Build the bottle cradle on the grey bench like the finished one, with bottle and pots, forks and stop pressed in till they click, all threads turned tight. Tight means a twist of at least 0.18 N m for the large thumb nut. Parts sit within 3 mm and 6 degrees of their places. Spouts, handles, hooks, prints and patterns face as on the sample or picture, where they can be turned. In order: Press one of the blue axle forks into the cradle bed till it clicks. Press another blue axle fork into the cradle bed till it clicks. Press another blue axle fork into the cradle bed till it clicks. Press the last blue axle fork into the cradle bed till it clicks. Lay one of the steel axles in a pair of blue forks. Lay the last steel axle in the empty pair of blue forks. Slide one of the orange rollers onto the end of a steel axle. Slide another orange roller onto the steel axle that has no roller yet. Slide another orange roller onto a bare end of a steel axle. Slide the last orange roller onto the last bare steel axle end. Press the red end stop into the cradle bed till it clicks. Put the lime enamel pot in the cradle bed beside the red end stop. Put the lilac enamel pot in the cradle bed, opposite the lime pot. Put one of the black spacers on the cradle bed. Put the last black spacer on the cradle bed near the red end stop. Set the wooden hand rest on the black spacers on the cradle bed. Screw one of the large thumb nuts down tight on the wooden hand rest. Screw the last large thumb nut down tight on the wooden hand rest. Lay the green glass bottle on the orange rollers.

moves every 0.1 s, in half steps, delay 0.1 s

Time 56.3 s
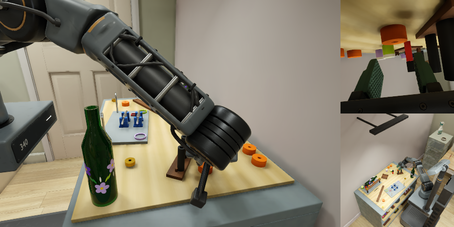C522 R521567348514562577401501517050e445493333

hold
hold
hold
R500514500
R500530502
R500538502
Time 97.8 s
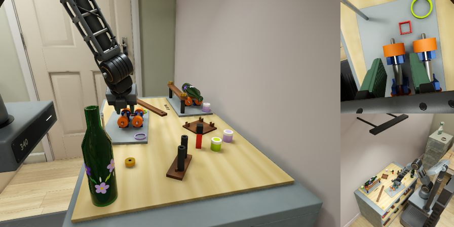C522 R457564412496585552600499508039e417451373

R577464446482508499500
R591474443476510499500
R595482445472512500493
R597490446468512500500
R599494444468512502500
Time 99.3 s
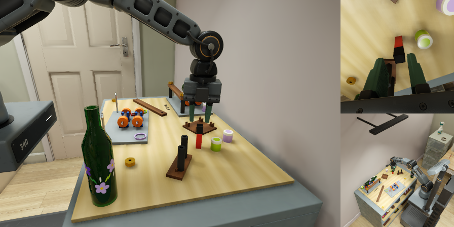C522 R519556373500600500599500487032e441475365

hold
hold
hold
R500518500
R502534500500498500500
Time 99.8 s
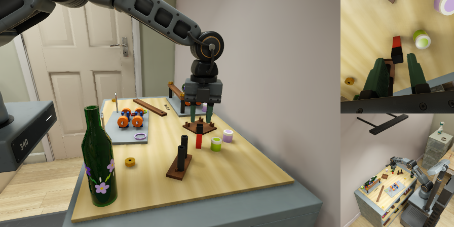C522 R519557373501600500599499487032e441476365

R502544500
R500540500
R500526500
hold
hold
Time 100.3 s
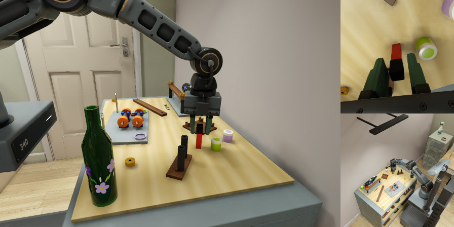C522 R520566373501600500599499488032e443480365

R500498500500500500477
hold
R500500500
hold
hold
hold
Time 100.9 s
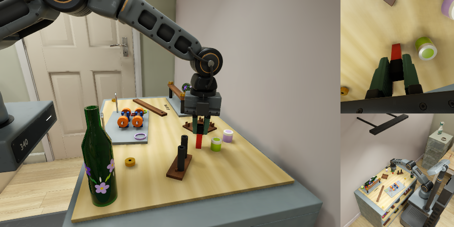C522 R520566373501600500599499488018e443480365

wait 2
R498498500
R496482504
R493466510500498500500
R480452529500494502500
R463446548500492502500
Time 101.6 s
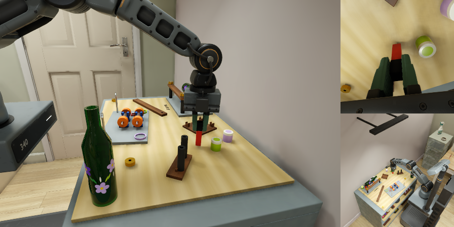C522 R519562374501600500599499488017e442478365

R448446565500492502500
R440452574502492502500
R434462576502492502500
R432470576500494502500
R428474578500494502500
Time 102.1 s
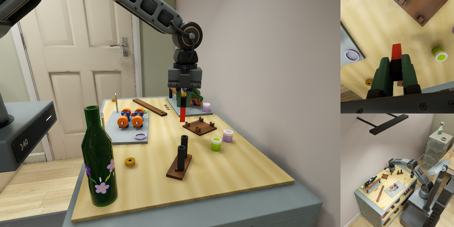C522 R506550390500600501600500495017e432465372

R430478578
R428484576500496500500
R426490576500494500500
R422498575500494500500
R422506573500494502500
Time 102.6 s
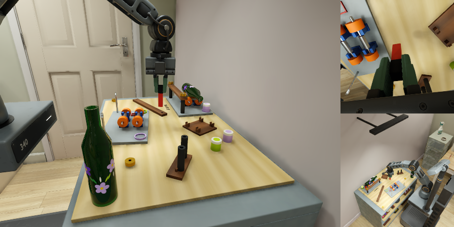C522 R485545412500600500600500500017e418455380

R420516569500494500500
R421526561502494500500
R427542548502494500500
R438552534500494500500
R457552516500494498500
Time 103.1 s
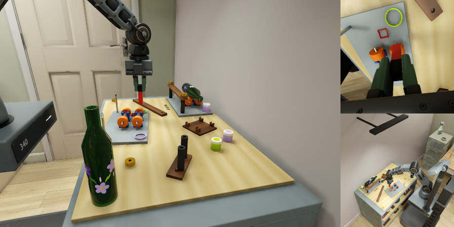C522 R467551427500600501600500505017e412453386

R472542504
R488524497500498500500
R496508498
hold
hold
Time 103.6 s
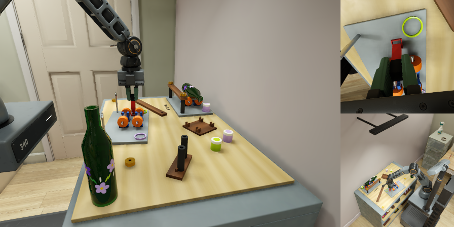C522 R460560429501600500600499508017e411454389

R500506500
R500514500
R500518500
R500516500
R500518500
R500520500
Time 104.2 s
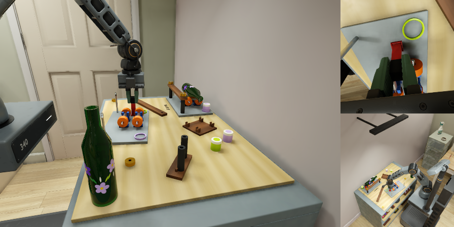C522 R460563429501600500600499508017e413455390

R500528500
R500536500
R500538500
hold
R500526500
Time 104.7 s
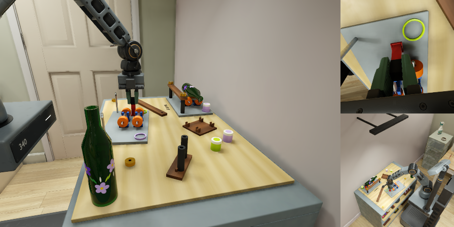C522 R460563429501600500600499508017e413456391

R500514500
R500506500
R500498500
hold
R500496500
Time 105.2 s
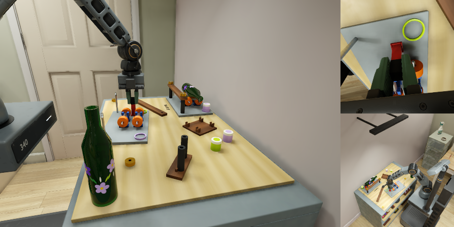C522 R460563429501600500600499508017e413456390

hold
hold
hold
R500500500
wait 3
R500500500500500500510
hold
hold
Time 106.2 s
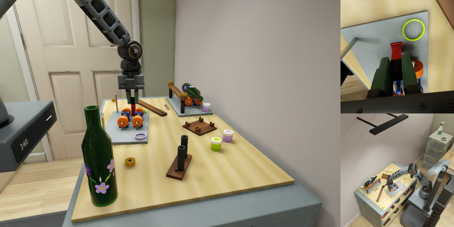C522 R460563429501600500600499508017e413456390

hold
R500498500
R500480500
R502460498
R515444489500502500500
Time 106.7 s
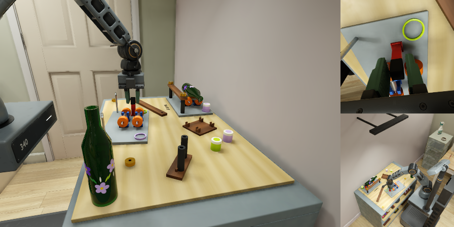C522 R461562429501600500600499508027e412455390

R535442476500504500517
R562460456500510500500
R583482441500516498500
R592506435500522500500
R594514433500524500500
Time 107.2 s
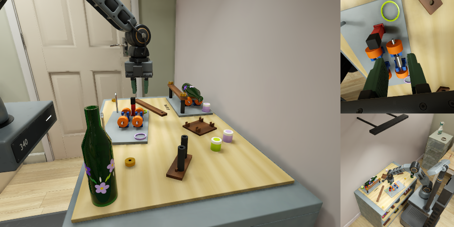C522 R472551421501600500600499501037e413453383

R592520431500524498500
R590524431500524498500
R590526429500526498500
R588528431500526498500
R588528429500526500500
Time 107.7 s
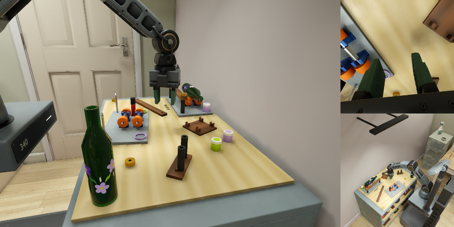C522 R498556401502600500597498477044e430464376

R588530427500526500500
R586530427500526500500
R584528427500524500500
R582526429500522500500
R576526432500520500500
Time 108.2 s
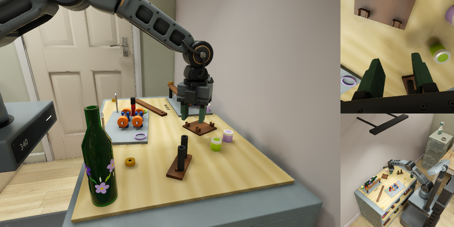C522 R520563382501600500590499456044e444483368

R561520444498514500500
R544516457498510500500
R525508479
hold
R502500500500500498500
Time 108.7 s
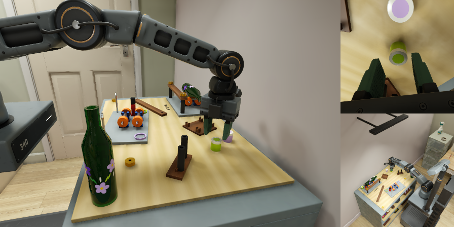C522 R532567370500600500585500447044e450499364

hold
hold
R500516500
R500532500
R500542500
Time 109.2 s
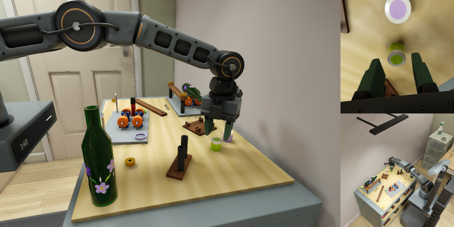C522 R532568370501600500585499447044e450499364

R500538500
R500524500
hold
hold
R500500500500500500483
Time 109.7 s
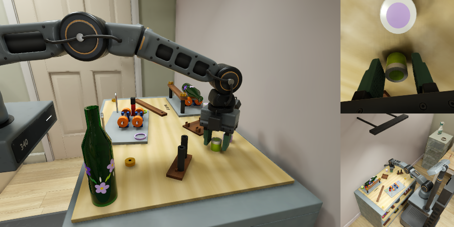C522 R532576370501600500585499447044e451504364

hold
hold
hold
hold
hold
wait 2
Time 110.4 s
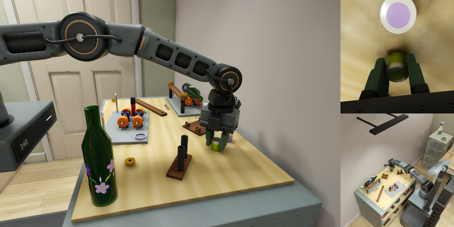C522 R532576370501600500585499447030e451504364

R500496502
R496482504
R491464511
R474454530
R455458553500502502500
R440466572
